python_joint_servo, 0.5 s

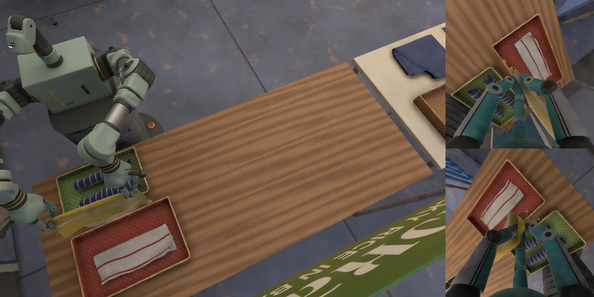R joints 113 20 -84 65 131 -121 -109, 641 -146 328, 35 -1 -94, -90 -27 -33, 2, tips 0 -5 148, 8 7 148, -8 7 148. L joints 128 17 -115 65 -95 95 14, 638 125 324, 35 0 -94, 94 0 35, 0, tips 0 9 148, 3 -6 149, -7 -5 148. Torso joints 254. Base. Camera 937 337 1203, -34 15 -93, 39 92 1
right.servo_j([1.980, 0.356, -1.461, 1.136, 2.279, -2.119, -1.904])
right.gripper.move(0.002)
right.move_thumb(0.000, -0.005, 0.148)
right.move_index(0.008, 0.007, 0.148)
right.move_middle(-0.008, 0.007, 0.148)
left.servo_j([2.229, 0.289, -2.004, 1.142, -1.660, 1.664, 0.245])
left.gripper.move(0.000)
left.move_thumb(0.000, 0.009, 0.148)
left.move_index(0.003, -0.006, 0.149)
left.move_middle(-0.007, -0.005, 0.148)
torso.move(0.254)
base.move(0.000, 0.000, 0.000)

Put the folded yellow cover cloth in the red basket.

right.servo_j([1.896, 0.352, -1.413, 1.121, 2.122, -2.027, -1.999])
right.gripper.move(0.020)
right.move_thumb(0.000, 0.016, 0.135)
right.move_index(-0.017, -0.010, 0.130)
right.move_middle(0.014, -0.008, 0.130)
left.servo_j([2.167, 0.300, -2.005, 1.181, -1.699, 1.579, 0.331])
left.gripper.move(0.023)
left.move_thumb(0.000, -0.013, 0.136)
left.move_index(-0.022, 0.012, 0.128)
left.move_middle(0.018, 0.010, 0.129)
